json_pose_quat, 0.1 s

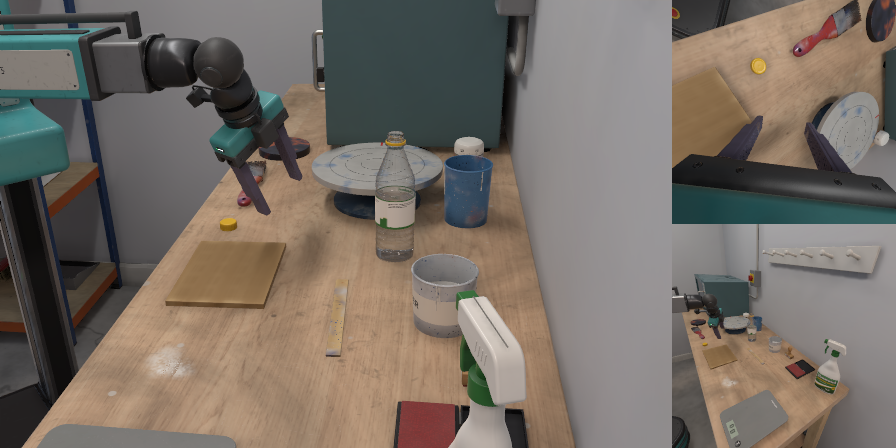R 474 466 89, -12 40 -91, -18 89 42, 78. Camera 1464 -141 572, -73 53 -43, 60 80 -3
{"arm": {"position": [0.474, 0.466, 0.089], "rotation": [0.041, 0.104, -0.971, -0.213], "gripper": 0.078}}

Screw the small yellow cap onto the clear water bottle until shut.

{"arm": {"position": [0.452, 0.457, 0.082], "rotation": [0.019, 0.235, -0.956, -0.172], "gripper": 0.073}}
